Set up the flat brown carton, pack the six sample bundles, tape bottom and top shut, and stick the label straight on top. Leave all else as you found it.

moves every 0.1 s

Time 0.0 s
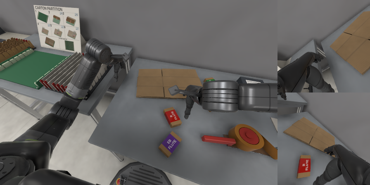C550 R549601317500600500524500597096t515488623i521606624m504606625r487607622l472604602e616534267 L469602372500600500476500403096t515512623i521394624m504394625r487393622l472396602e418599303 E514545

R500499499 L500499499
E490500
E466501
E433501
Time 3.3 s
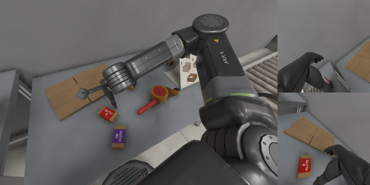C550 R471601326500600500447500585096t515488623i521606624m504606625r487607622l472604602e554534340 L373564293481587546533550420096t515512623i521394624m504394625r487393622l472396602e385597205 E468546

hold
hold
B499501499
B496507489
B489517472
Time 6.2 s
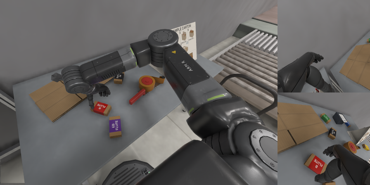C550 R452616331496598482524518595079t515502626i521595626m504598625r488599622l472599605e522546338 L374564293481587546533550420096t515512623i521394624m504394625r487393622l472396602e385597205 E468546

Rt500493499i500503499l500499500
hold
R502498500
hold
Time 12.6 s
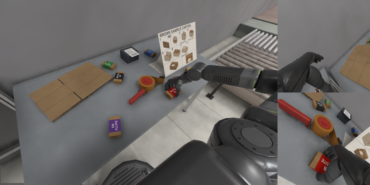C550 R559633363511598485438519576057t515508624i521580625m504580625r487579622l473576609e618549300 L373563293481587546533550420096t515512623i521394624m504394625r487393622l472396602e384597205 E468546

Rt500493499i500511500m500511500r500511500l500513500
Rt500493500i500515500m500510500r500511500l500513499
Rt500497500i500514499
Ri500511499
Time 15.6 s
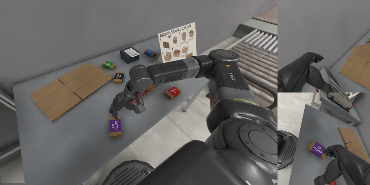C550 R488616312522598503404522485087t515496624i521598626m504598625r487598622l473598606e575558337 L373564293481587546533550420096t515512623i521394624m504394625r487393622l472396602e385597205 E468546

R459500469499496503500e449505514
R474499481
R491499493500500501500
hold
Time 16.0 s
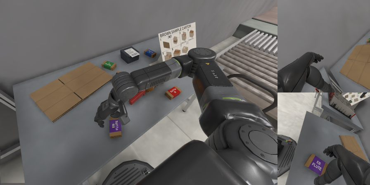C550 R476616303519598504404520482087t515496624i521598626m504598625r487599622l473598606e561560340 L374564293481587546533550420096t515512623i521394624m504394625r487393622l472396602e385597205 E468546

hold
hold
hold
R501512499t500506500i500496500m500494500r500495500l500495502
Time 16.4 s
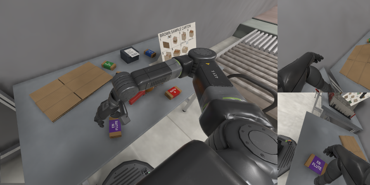C550 R476616303519598504404519482087t515496624i521598626m504598625r487599622l473598606e561560340 L373564293481587546533550420096t515512623i521394624m504394625r487393622l472396602e385597205 E468546

R502524499t500512500i500490500m500489500r500489500l500490503
R503527499t500512500i500490499m500488500r500488500l500489503
R502524499t500512500i500490499m500488500r500488500l499488501
R501523499t500512500i500489500m500488500r500488500l499493499
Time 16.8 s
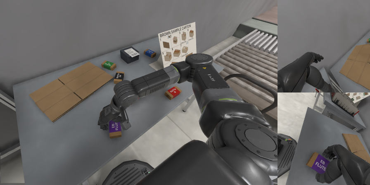C550 R476627303519598504404519482063t515508624i521587625m504586625r487586622l473583611e561566339 L373564293481587546533550420096t515512623i521394624m504394625r487393622l472396602e385597205 E468546

R500521500t500511500i500487500m500488500r500488500
R500512500t500510500i500488500m500488500r500488500l500494499
Rt500506500i500499500m500499500r500499500l500499500
Rt501524496i499494499m500498499r500498499
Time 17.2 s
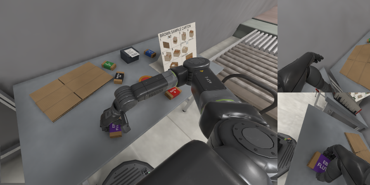C550 R476632303518598504404519481053t515510625i521578626m504577626r487576622l473576609e561569339 L373564293481587546533550420096t515512623i521394624m504394625r487393622l472396602e385597205 E468546

R503503500t503540490i499487497m501494497
Rt503543488i499482497m501491498r501495499
Rt503542487i500479496m501487497r501495499l500499500
Rl500497500
hold
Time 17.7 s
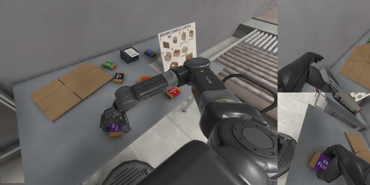C550 R476632303518598504403518481051t516513624i521579625m504579625r488578621l473576609e561569339 L373564293481587546533550420096t515512623i521394624m504394625r487393622l472396602e385597205 E468546

Rt503541488
hold
R501499500
R501486500
R504473501500501499500
R515471509500504500500
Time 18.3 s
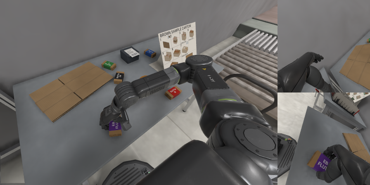C550 R477625304519598503403519482050t516514624i521579625m504579625r488578621l473576609e562566339 L374564293481587546533550420096t515512623i521394624m504394625r487393622l472396602e385597205 E468546

R529477517500509500500e538480494
R542487525500515500500
R548494529500519500500
R550497531500522500500t501541487
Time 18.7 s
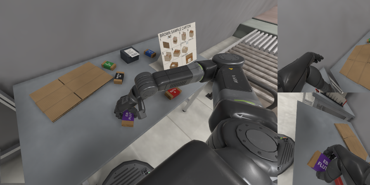C550 R495621315519598499402519505050t516514624i521579625m504579625r488578621l473576609e582560333 L373564293481587546533550420096t515512623i521394624m504394625r487393622l472396602e385597205 E468546

R549497531500522500500
R549498530500522499500
R549498530500522499500
R549497531500522500500
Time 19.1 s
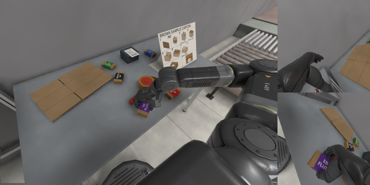C550 R515620328517598493409519537050t516514624i521580625m504579625r488578621l473576609e604555318 L373564293481587546533550420096t515512623i521394624m504394625r487393622l472396602e385597205 E468546

R550497531500522500500
R549499530500518500500
R545503528500512499500
R530517519500506499500
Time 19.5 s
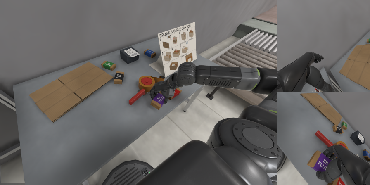C550 R535621340515598489420519557050t516514624i521580625m504579625r488578621l473576609e616550303 L373564293481587547533550420096t515512623i521394624m504394625r487393622l472396602e384597205 E468546

R513529509
R503531502t500541488i499478496l501499500
R499523500
R499512499
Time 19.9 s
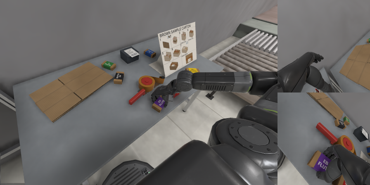C550 R537632341515598489420519557050t516514624i521579625m504579625r488578621l473576609e615551304 L373564293481587546533550420096t515512623i521394624m504394625r487393622l472396602e385597205 E468546

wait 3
R500502499t499532492i500484497m500490498r500497500
Rt499511499i500494500m500497500r500499500l500499500
Rt500499500i500501500m500501500r500501500l500501500
Rt500499500r500501500l500502500
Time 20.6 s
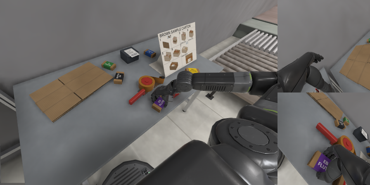C550 R536632342515598489420518558052t515512624i521580625m504579625r487578621l473576609e615551305 L373564293481587546533550420096t515512623i521394624m504394625r487393622l472396602e385597205 E468546

Rt500499500i500502500m500502500r500502500l500503500
Rt500499500i500502500m500502500r500503500l500503500
Rt500495500i500506500m500506500r500506500l500507500
Rt500489499i500513500m500511500r500511500l500512499
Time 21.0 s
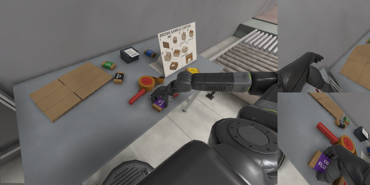C550 R537633341515598489420519557058t515509624i521582625m504583625r487582621l473580609e615551305 L373564293481587546533550420096t515512623i521394624m504394625r487393622l472396602e385597205 E468546

Rt500491499i500516499l499512499
Rt500496500i500515499m500505500
Ri500511498
R500501500i500506499l500501500
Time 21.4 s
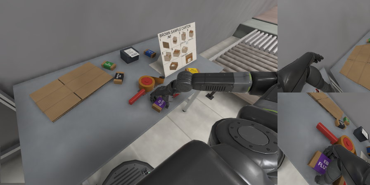C550 R537633341515598489420519557078t515501624i521598625m504591625r487591621l472592608e615551305 L373564293481587546533550420096t515512623i521394624m504394625r487393622l472396602e385597205 E468546

Rt500501500
Rt500501500i500500501
Ri500499501
R500497500t500496500i500502500m500505500r500504500l500504498
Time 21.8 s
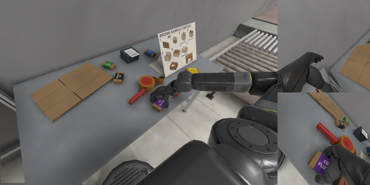C550 R537633341515598489420518557078t515502624i521600625m504591625r487591621l473592608e615551305 L373564293481587546533550420096t515512623i521394624m504394625r487393622l472396602e385597205 E468546

R500481500t500493500i500505499m500507500r500507500l500507497
R498463501i500503500
R493458505i500498501r500504500
R485463511500498500500i500494501
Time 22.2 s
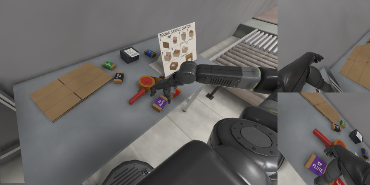C550 R535619343515598489420519557089t515495624i521602625m504598625r487598621l473598606e617549303 L373563293481587547533550420096t515512623i521394624m504394625r487393622l472396602e384597205 E468546

R472479521500494500500
R462492529500491500500
R457499533500490500500e463509544
R457499534500489500500
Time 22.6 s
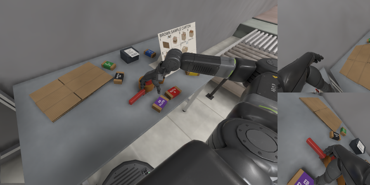C550 R519615355517598491413519546087t515495624i521598625m504598625r487598621l473598605e606553316 L373564293481587546533550420096t515512623i521394624m504394625r487393622l472396602e385597205 E468546

R458498533501488500500
R457500531500488500500
R457499532501488500500
R458499532501488500500
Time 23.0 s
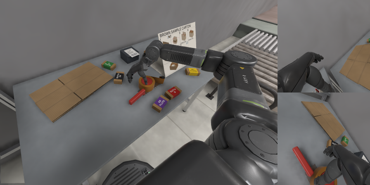C550 R501615369518598494406519530087t515495624i521598625m504598625r487598621l473598605e587556331 L373564293481587546533550420096t515512623i521394624m504394625r487393622l472396602e385597205 E468546

R458499532501489500500e450503523
R459499532501489500500e448502520
R459498532501488501500e444502517
R458499532501489501500e439505513
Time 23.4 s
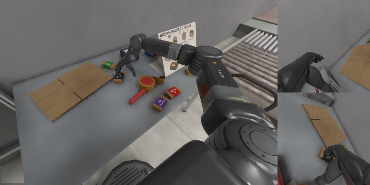C550 R483615383519598497403519513087t515495624i521598625m504598625r487598621l473598605e565557340 L374564293481587546533550420096t515512623i521394624m504394625r487393622l472396602e385597205 E468546

R459498532501492500500
R463499529501495500500
R476499519
R492499508
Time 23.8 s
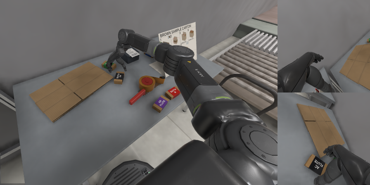C550 R470615393519598498402519506087t515495624i521598625m504598625r487599621l473598605e540559341 L374564293481587546533550420096t515512623i521394624m504394625r487393622l472396602e385597204 E468546

R502498502
hold
hold
hold
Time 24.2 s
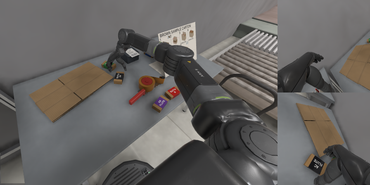C550 R470615393519598499402519507087t515495624i521598625m504598625r487598621l473598605e539559341 L374564293481587546533550420096t515512623i521394624m504394625r487393622l472396602e385597204 E468546

R500500499
R501500498
hold
hold
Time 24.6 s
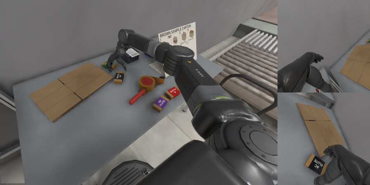C550 R470616393519598499402519507087t515495624i521598625m504598625r487598621l473598605e540559341 L374564293481587546533550420096t515512623i521394624m504394625r487393622l472396602e385597204 E468546

hold
R501511499t500505500i500495500m500495500r500495500l500496502
R501523499t500511500i500489500m500490500r500490500l500492503
R501528499t500513500i500488500m500488500r500488500l500490504
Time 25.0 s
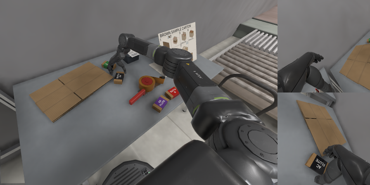C550 R470622393519598499402519507073t515503624i521590625m504591625r487592621l473593608e539562341 L374564293481587546533550420096t515512623i521394624m504394625r487393622l472396602e385597204 E468546

R501524499t500512500i500488500m500488500r500488500l500490502
R501522499t500512500i500488500m500488500r500488500l500489501
R501519499t500511500i500488500m500488500r500488500l500489500
R500511499t500510500i500489500m500488500r500488500l500490500
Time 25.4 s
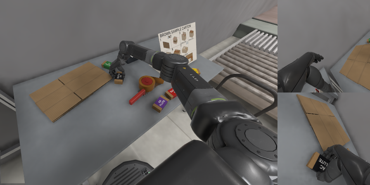C550 R470630393519598499402519507051t515511624i521577626m504578625r487577622l473579609e538567340 L374564293481587546533550420096t515512623i521394624m504394625r487393622l472396602e385597205 E468546

R501506499t500507500i500498500m500501500r500496500l500496500
Rr500499500
Rt501509499
Rm500500499
R502506499
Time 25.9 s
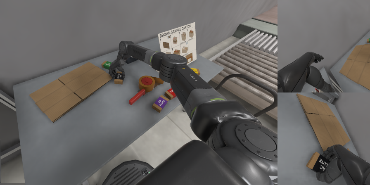C550 R470630394519598499402519507052t515511624i521578626m504579625r487576622l473576610e536567340 L373564293481587546533550420096t515512623i521394624m504394625r487393622l472396602e385597205 E468546

Rt501509500
Rr500499500
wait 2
R502491499
R504478500e509487504
R512472506500504501500t500508499i500495499m500498500l500499500e515483504
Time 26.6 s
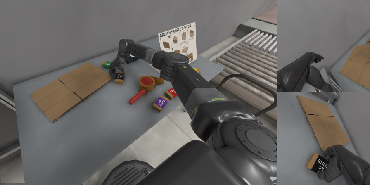C550 R471626393519598499402519507045t516518624i521577625m504578624r487576622l473576610e538564340 L374564293481587546533550420096t515512623i521394624m504394625r487393622l472396602e385597205 E468546

R523475511500509501500t500506499i500494499m500496500r500498500l500496500
R531484515500515500500t499500501i500498500m500499501r500497500l500499500
R522493511500511500500t500502501i500497501m500496501r500495500l500497500
R508498504t499502501i500498501m500496501
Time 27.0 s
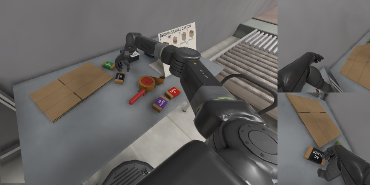C550 R480620399519598496404519522038t515521624i521573625m504576625r487573622l473574610e547560341 L374564293481587547533550420096t515512623i521394624m504394625r487393622l472396602e385597205 E468546

Rt500503500i500497500m500495500
R499499499500500500500t500509498i500495499m500497499
Rt500501500i500499500m500498500
Rt500499500
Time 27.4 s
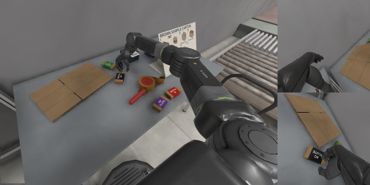C550 R480620399519598496404519523027t515527624i521568625m504571625r487570622l473572610e547561341 L374564293481587546533550420096t515512623i521394624m504394625r487393622l472396602e385597204 E468546

R498499496500498502500t500491501i500507500m500505500r500506500l500506500
R491500491501493505500t500487500i500512500m500511500r500511500l500511500
R486501487501490507500t500483500i500516500m500516500r500516500l500516500
R484502485501488508500t500484500i500515500m500515500r500514500l500512499
